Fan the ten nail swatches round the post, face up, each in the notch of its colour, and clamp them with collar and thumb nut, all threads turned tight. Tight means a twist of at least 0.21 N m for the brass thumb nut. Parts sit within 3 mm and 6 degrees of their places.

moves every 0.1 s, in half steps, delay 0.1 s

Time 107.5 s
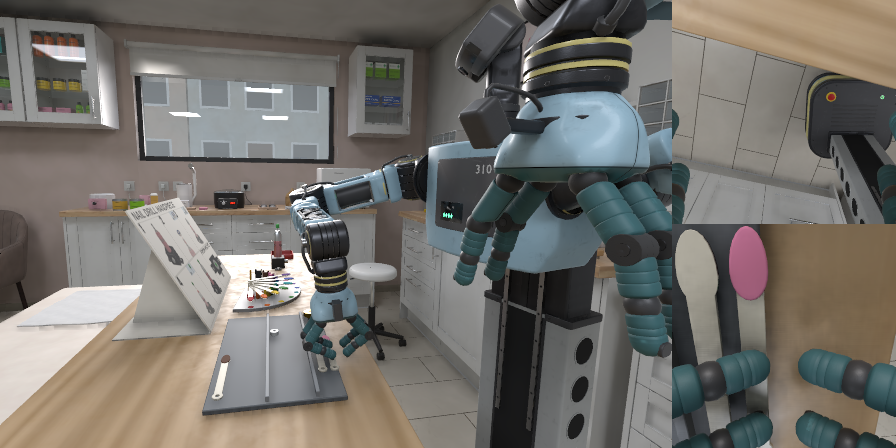C509 R506585409510599502598489517012t519486609i519514609m481514609r481486609e489521483 L543522316500600500458500591112t519566631i519434631m481434631r481566631e619475314

R484468530497500509500
R475468548496500514500
R471474553497500516500t500500499
R475480546498500513500
R484488530
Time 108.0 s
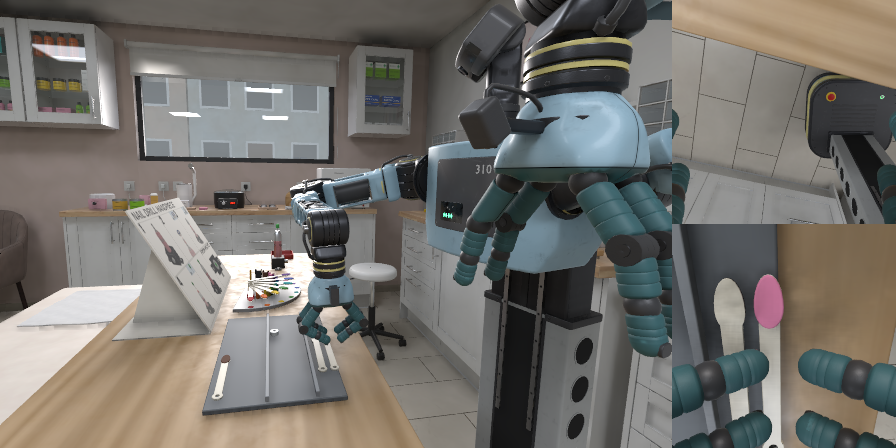C509 R503580414504600500598496518013t519486610i519514609m481514609r481486610e488518490 L543522316500600500458500591112t519566631i519434631m481434631r481566631e619475314

hold
hold
R499498504501500502500
hold
hold
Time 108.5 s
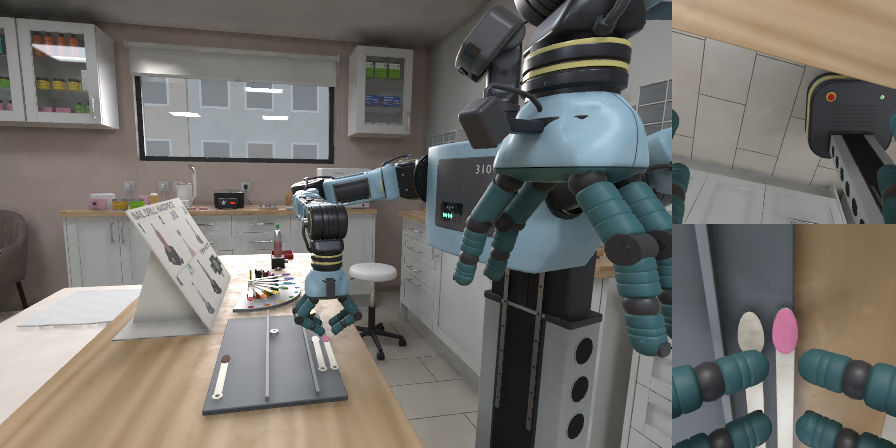C509 R501578418501600500598499518013t519486609i519514609m481514609r481486610e489516494 L543522316500600500458500591112t519566631i519434631m481434631r481566631e619475314

R506506479i500499499r500501499
R510514459t500502499i500496498m500497499r500504498
R511518444t500501500i500499499m500500501r500501499
R513520443500502500500t500501500i500498499m500498499r500503499
R511522456t500499501i500501501m500500501r500500501
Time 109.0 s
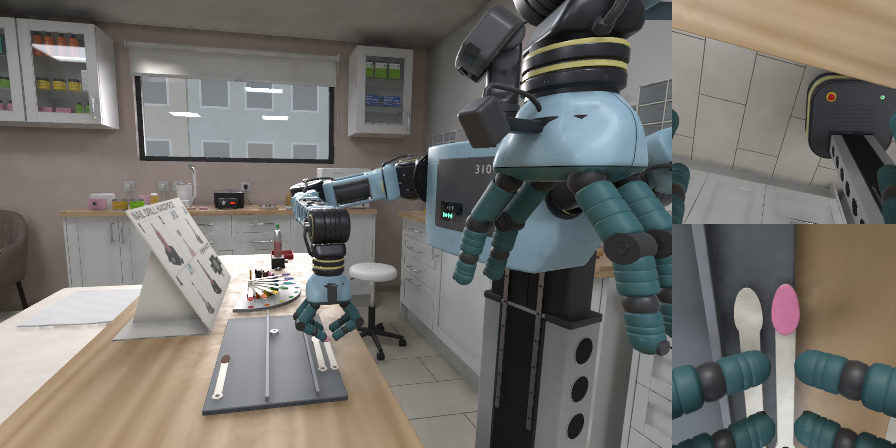C509 R501580413500600500598500518009t519487608i519512608m481513609r481488608e488518488 L543522316500600500458500591112t519566631i519434631m481434631r481566631e619474314

R509524474t500501499i500498499m500497498r500502499
R505524488t500503498i500496498m500496497r500504498
R501522497t500501500i500500501m500500501r500499500
Rm500502501r500498501
R501508502
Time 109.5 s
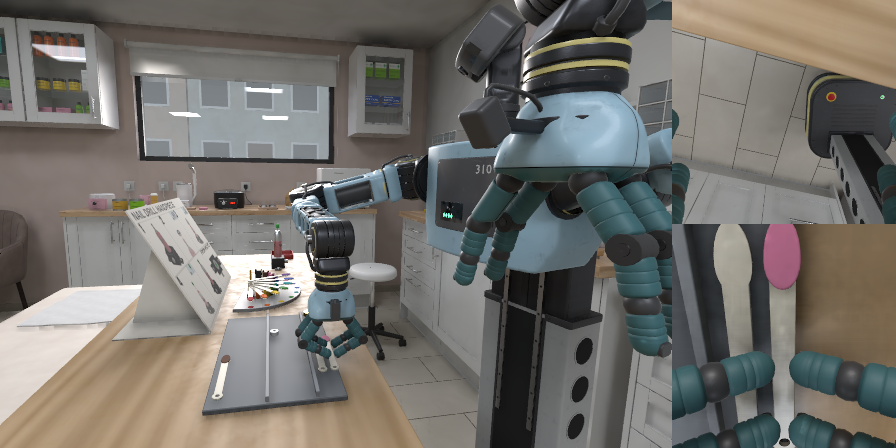C509 R503585407500600500599500517006t519488607i519510607m481510607r481490607e489520482 L543522316500600500458500591112t519566631i519434631m481434631r481566631e619475314

hold
Rt500504501i500495500m500496501r500504501
hold
Rt500504501i500495500r500504501
Rt500503500i500501500m500500499r500499500
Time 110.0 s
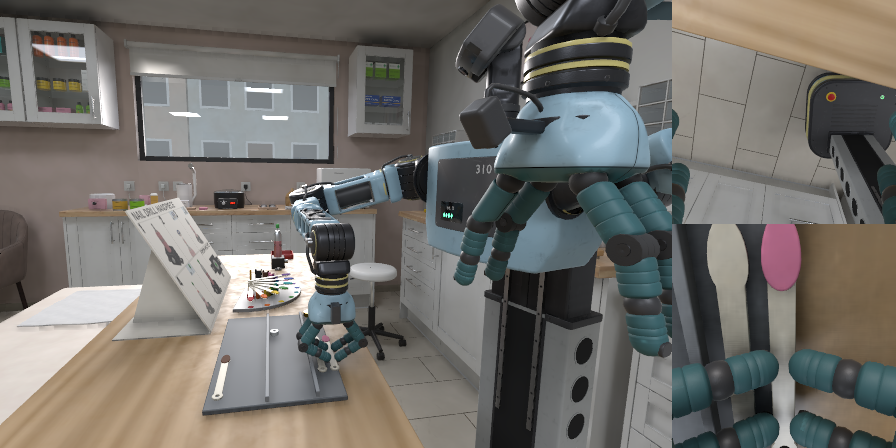C509 R503586407500600500599500517003t519491609i519509609m481510609r481490609e489521482 L543522316500600500458500591112t519566631i519434631m481434631r481566631e619475314

Rt500501498i500497498m500498498r500502498
Rt500503497i500495496m500495496r500504496
Rm500495497
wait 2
R501482502
R500464506
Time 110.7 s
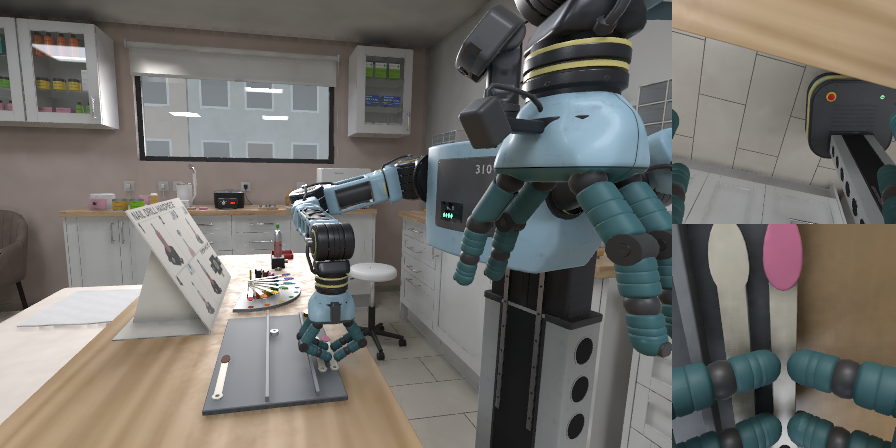C509 R503586407500600500599500517002t519491609i519509609m481509609r481491609e489521482 L543522316500600500458500591112t519566631i519434631m481434631r481566631e619475314

R494446521500504500500
R487440544500508500500e494464546
R472438578500516500500
R463440608500524500500
R454446632500528500500
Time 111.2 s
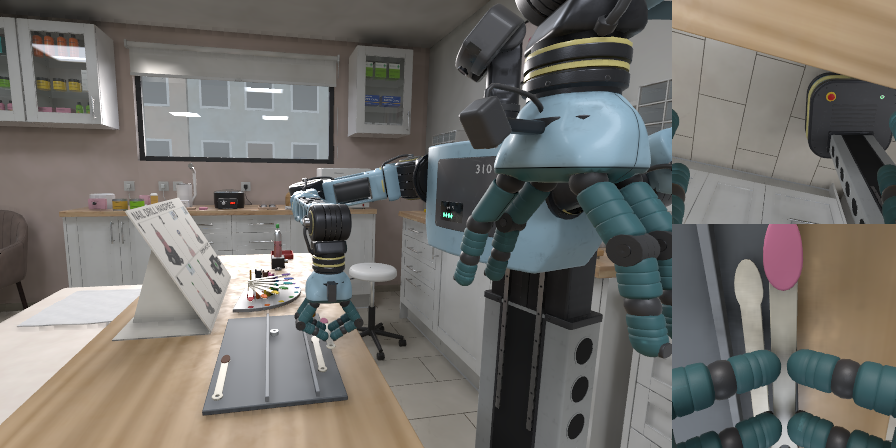C509 R501576412500600500599500513002t519491609i519509609m481509609r481491609e488516488 L543522315500600500458500591112t519566631i519434631m481434631r481566631e619474314

R451450644502530499500
R449458649502532499500
R449466651502534499500
R450476652502534499500
R448482653502536499500
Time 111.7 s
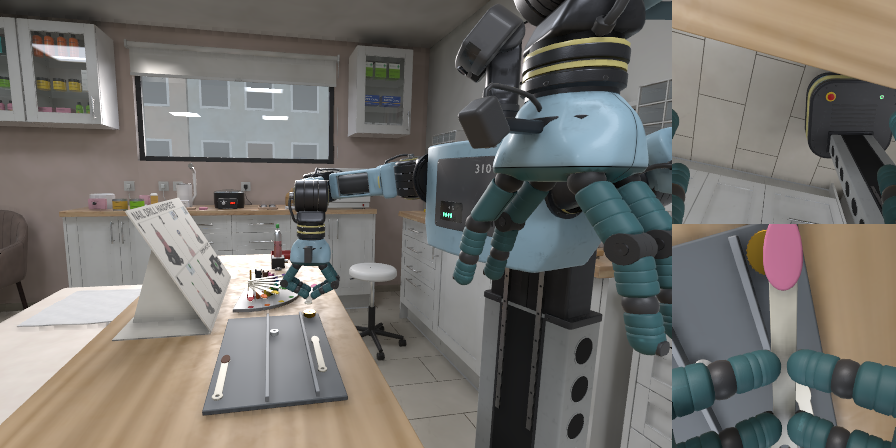C509 R491567439500600499600500492002t519491609i519509609m481509609r481491609e496510516 L543522316500600500458500591112t519566631i519434631m481434631r481566631e619474314

R449490655502536499500
R447494656502536499500
R447496656502534499500
R447498656502534499500
R447498656502534499500
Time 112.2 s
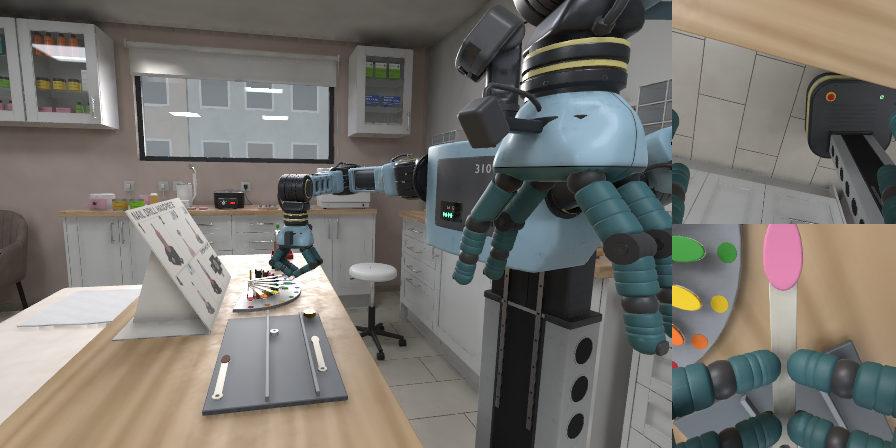C509 R480565470500600499595499468002t519491609i519509609m481509609r481491609e515505538 L543522316500600500458500591112t519566631i519434631m481434631r481566631e619474314

R447500656503534501500
R449500655503534501500e560488529
R451502650503534501500e547492521
R455502634503532501500e534498514
R461504613503528501500
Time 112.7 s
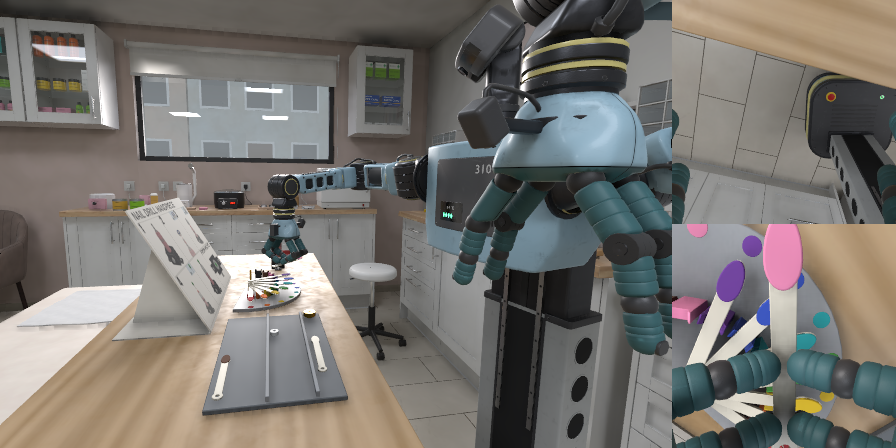C509 R469565500500600499585499447002t519491609i519509609m481509609r481491609e529501546 L543522316500600500458500591112t519566631i519434631m481434631r481566631e619474314

R464508579503522501500
R468512544503518501500
R476514518
R487514506
hold
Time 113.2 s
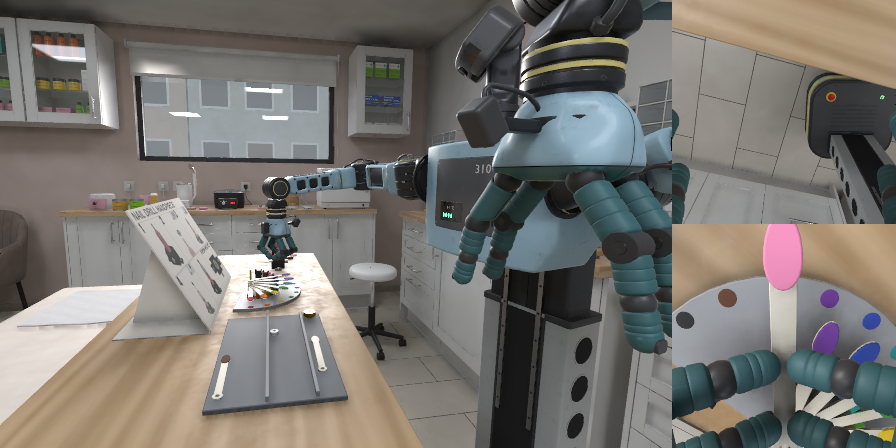C509 R461567515500600500576500435002t519491609i519509609m481509609r481491609e530501547 L543522316500600500458500591112t519566631i519434631m481434631r481566631e619474314

hold
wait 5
R504498499
hold
hold
Rm500496498r500504498
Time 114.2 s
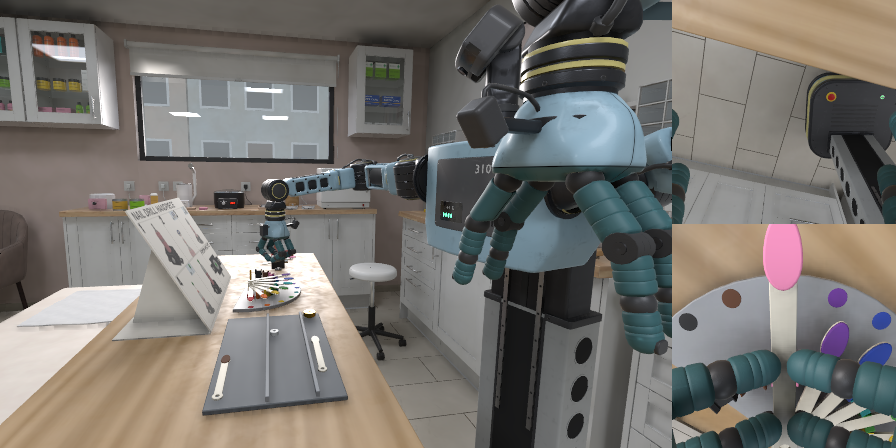C509 R460568515500600500575500434002t519491609i519509609m481509609r481491609e530501546 L543522316500600500458500591112t519566631i519434631m481434631r481566631e619474314

hold
hold
R489500485
R476502470
R463504457
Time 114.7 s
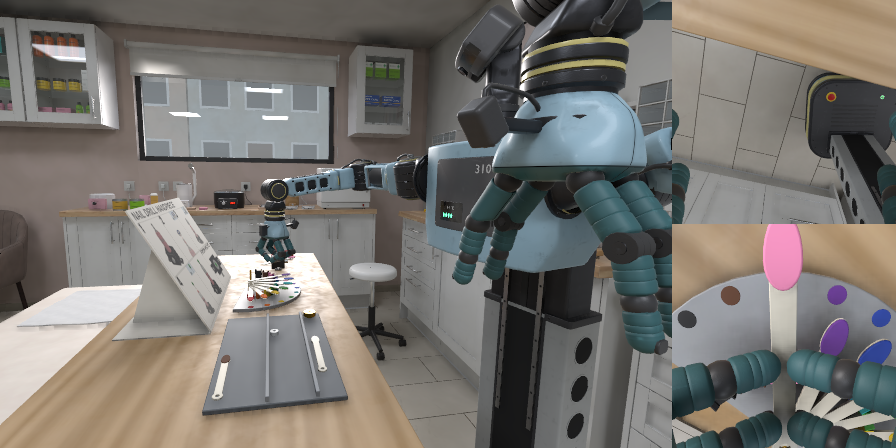C509 R459568513500600500575500434002t519491609i519509609m481509609r481491609e527502545 L543522316500600500458500591112t519566631i519434631m481434631r481566631e619474314

R459504452
R466502458
R478502469
R488502483
R495504491
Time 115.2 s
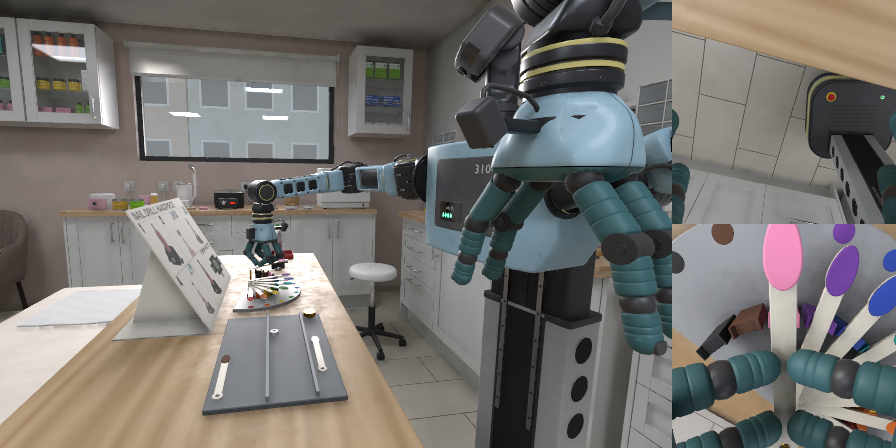C509 R453569506500600500575500434002t519491609i519509609m481509609r481491609e520504542 L543522316500600500458500591112t519566631i519434631m481434631r481566631e619474314

R499506496
R502506499
R502504499
hold
hold
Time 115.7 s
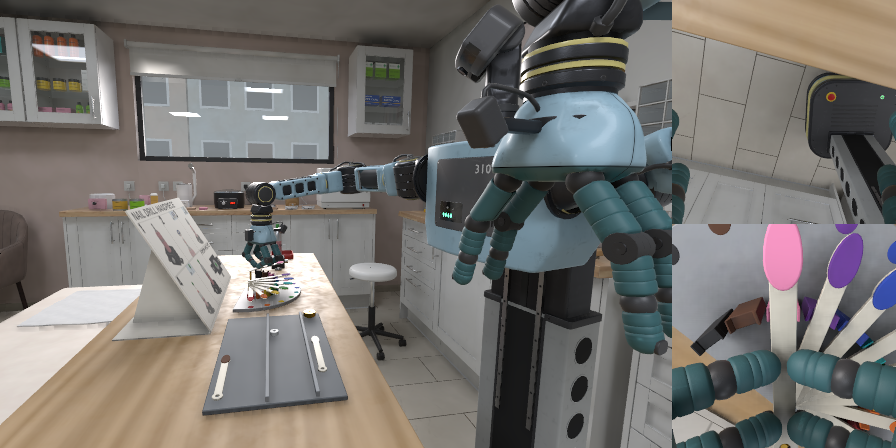C509 R452570505500600500575500434002t519491609i519509609m481509609r481491609e519504541 L543522316500600500458500591112t519566631i519434631m481434631r481566631e619474314

hold
R503506501
R503512501
R503516501
R503514501
R503510501
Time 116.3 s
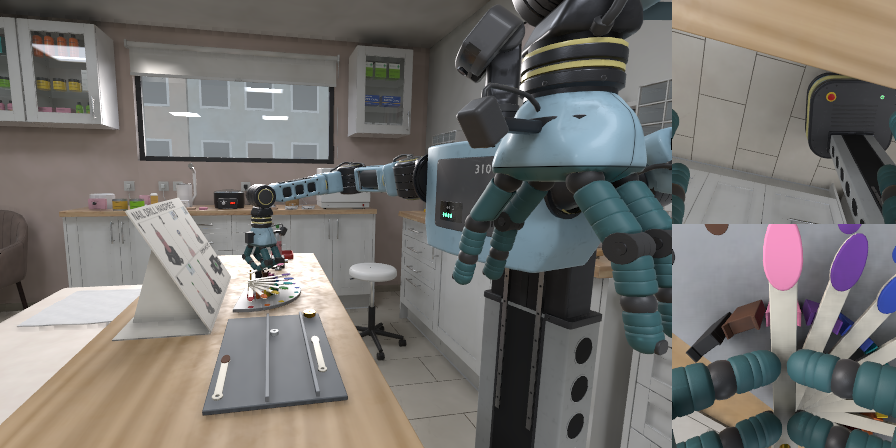C509 R452572506500600500575500434002t519491609i519509609m481509609r481491609e519504541 L543522316500600500458500591112t519566631i519434631m481434631r481566631e619474314

hold
hold
hold
R502506499
R502514499
R502518499
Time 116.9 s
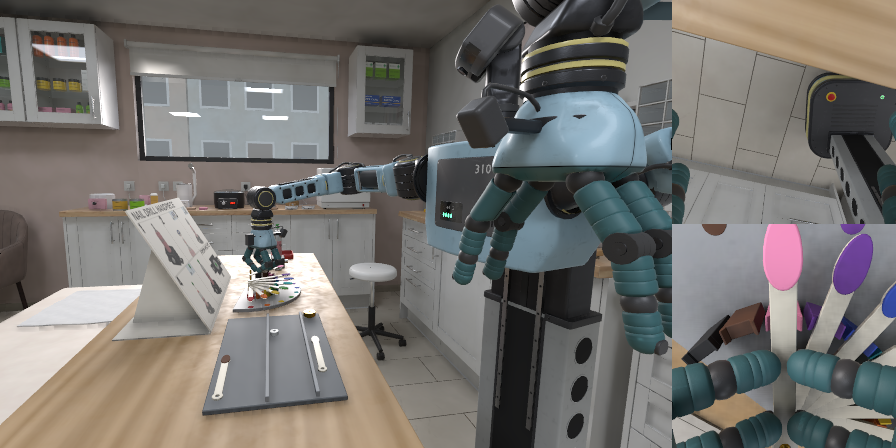C509 R452573506500600500575500434002t519491609i519509609m481509609r481491609e519504541 L543522316500600500458500591112t519566631i519434631m481434631r481566631e619474314

R502516499t500502498i500496498m500497498r500503498
R502510499t500501499i500499499m500499499r500501499
Rt500499500i500501500m500501500r500499500
Rt500497500i500504500m500504500r500496500
Rt500495500i500505500m500505500r500495500
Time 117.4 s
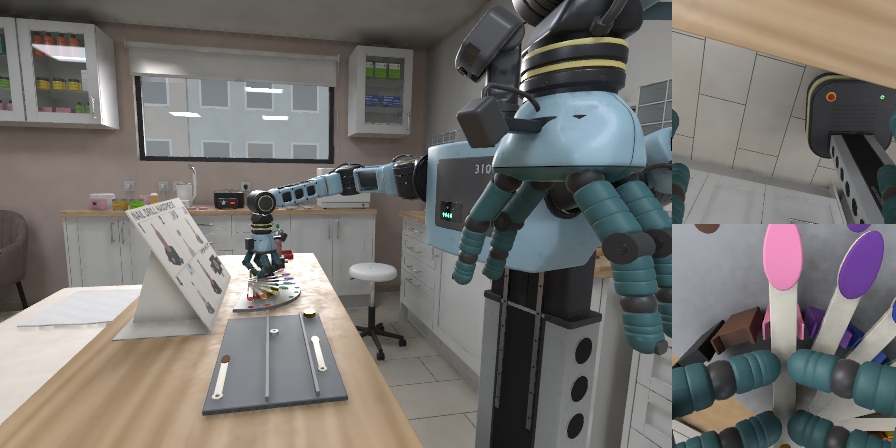C509 R452576506500600500575500434002t519491609i519510609m481510609r481491609e518505541 L543522316500600500458500591112t519566631i519434631m481434631r481566631e619474314

Ri500504500m500504500
hold
hold
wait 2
R503474501
R501448497
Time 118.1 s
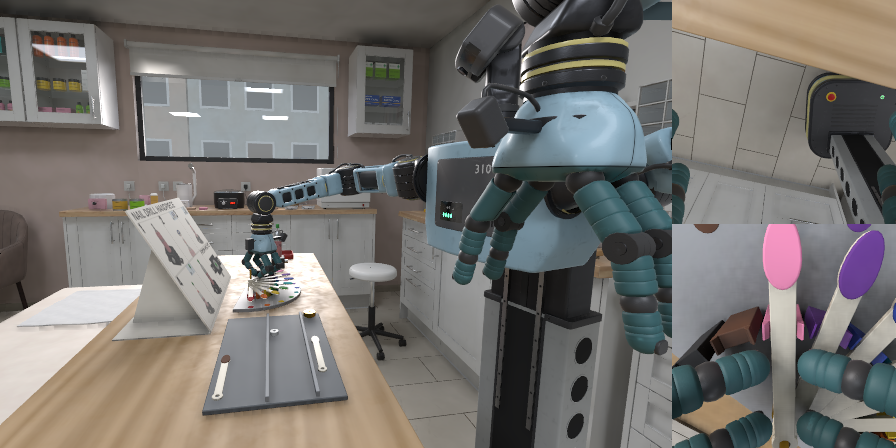C509 R452576506500600500575500434012t519486609i519514609m481514609r481486609e518505541 L543522316500600500458500591112t519566631i519434631m481434631r481566631e619474314

R502430474500494500500
R505428444500486500500
R507448403500478500500
R507470370500470500500
R509486350499464498500e430510447
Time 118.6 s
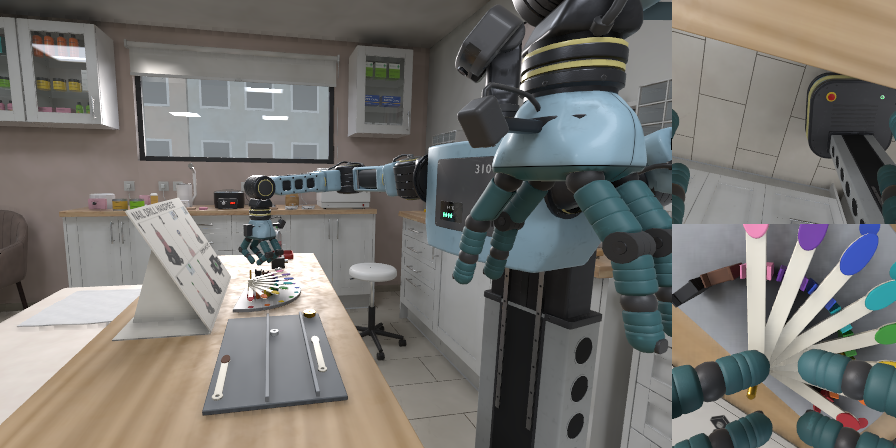C509 R453565496499600500580501440012t519486609i519514609m481514609r481486609e517504540 L543522316500600500458500591112t519566631i519434631m481434631r481566631e619474314

R510494341499462498500e424508434
R511498339500462500500e423506424
R513498338498462501500
R513500338498460501500
R513502338498460501500
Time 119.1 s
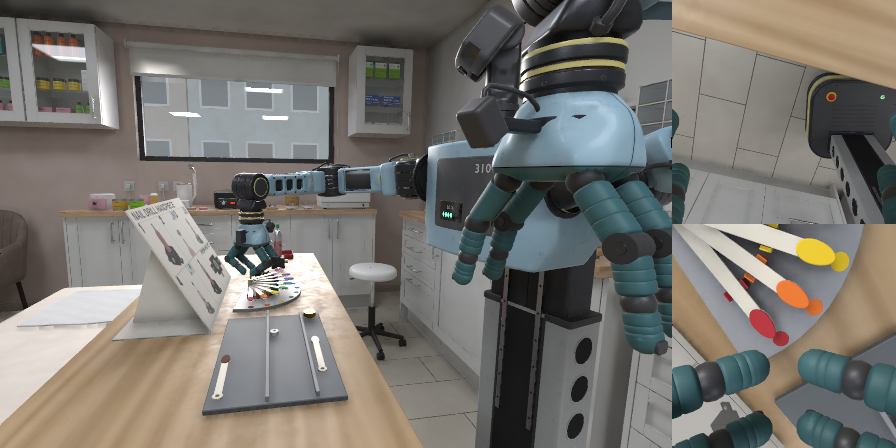C509 R454564461500600501594500466012t519486609i519514609m481514609r481486609e499506523 L543522316500600500458500591112t519566631i519434631m481434631r481566631e619474314

R513510338498460501500
R511518339498462501500
R510526339498462501500e454514370
R510534341498462501500e465516364
R508542346498464501500e476516359
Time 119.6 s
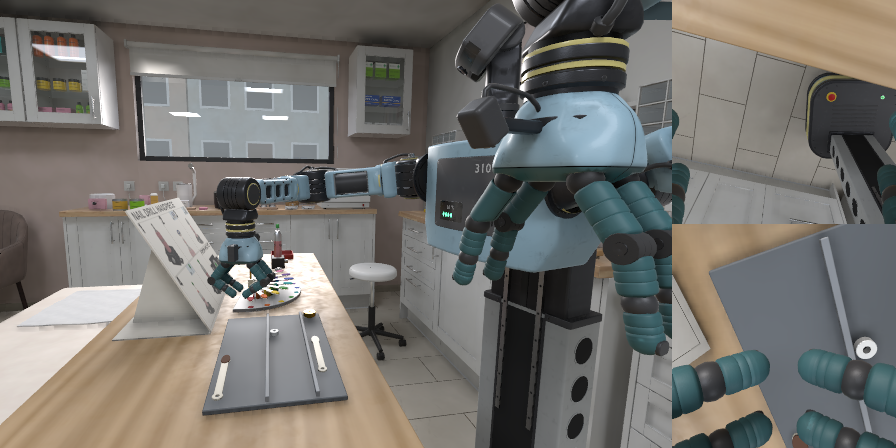C509 R456567432501600501599499490012t519486609i519514609m481514609r481486609e490509503 L543522316500600500458500591112t519566631i519434631m481434631r481566631e619474314

R507546351499464503500
R505544366497468503500
R505540385497472503500
R504532413497478503500
R503524438499484503500
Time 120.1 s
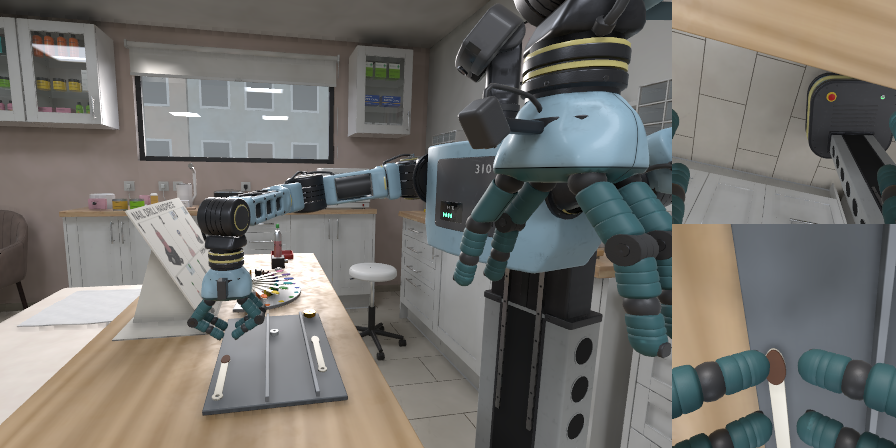C509 R457576404501600501599499513012t519486609i519514609m481514609r481486609e487513476 L543522316500600500458500591112t519566631i519434631m481434631r481566631e619474314

R502514466
hold
R499502496
R500500500498500501500
hold
hold
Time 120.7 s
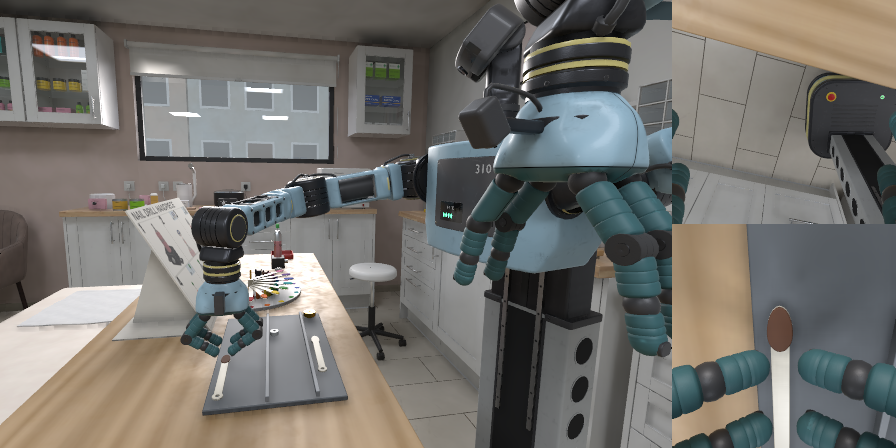C509 R458578397500600500598500518012t519486609i519514609m481514609r481486609e489514467 L543522316500600500458500591112t519566631i519434631m481434631r481566631e619475314

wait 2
R500500506
hold
R500498506
hold
R501498504
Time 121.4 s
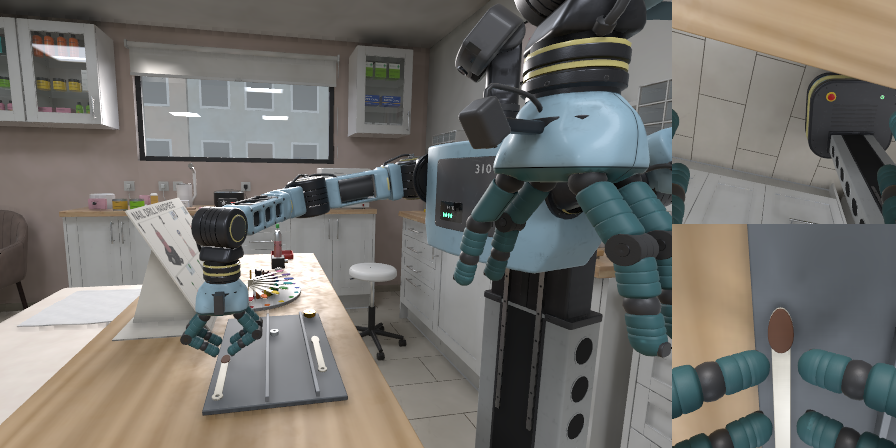C509 R457578398500600500598500518012t519486609i519514609m481514609r481486609e489514467 L543522316500600500458500591112t519566631i519434631m481434631r481566631e619475314

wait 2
R505506482
R508514460
R510518444
R510520444
R507522458
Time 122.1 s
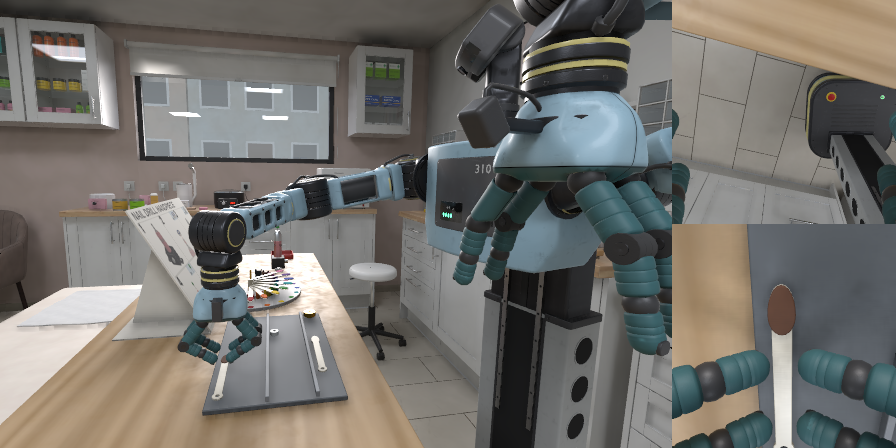C509 R458580391501600500598499518012t519486609i519514609m481514609r481486609e492516458 L543522316500600500458500591112t519566631i519434631m481434631r481566631e619474314

R507522475
R503524491
R501522497
R503516501
hold
